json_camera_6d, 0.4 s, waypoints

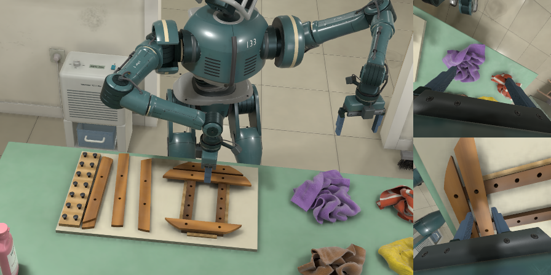R 5 117 1974, -7 75 66, -8 65 -75, 41. L 466 -25 1903, -6 75 66, 98 -7 18, 110. Base. Camera 2218, 6 -75 -66
{"right": {"position": [0.005, 0.117, 1.974], "rotation": [0.995, 0.101, -0.015, -0.078, 0.653, -0.754], "gripper": 0.041}, "left": {"position": [0.466, -0.025, 1.903], "rotation": [-0.180, -0.655, 0.734, 0.982, -0.072, 0.177], "gripper": 0.110}, "base": [0.000, 0.000, 0.000]}

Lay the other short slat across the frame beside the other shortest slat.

{"right": {"position": [-0.006, 0.107, 1.963], "rotation": [0.998, 0.044, 0.051, 0.009, 0.659, -0.752], "gripper": 0.041}, "left": {"position": [0.466, -0.025, 1.903], "rotation": [-0.180, -0.655, 0.734, 0.982, -0.071, 0.177], "gripper": 0.110}, "base": [0.000, 0.000, 0.000]}
